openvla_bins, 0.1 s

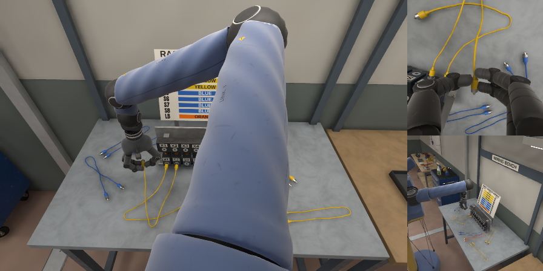R -249 129 927, 0 73 68, -97 16 -17, 4, tips 0 -16 158, 15 8 161, -15 15 160. Base. Camera 853, 0 -72 -70

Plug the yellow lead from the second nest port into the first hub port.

145 125 121 126 135 135 0 128 128 128 128 128 128 128 128 128 128 128 128
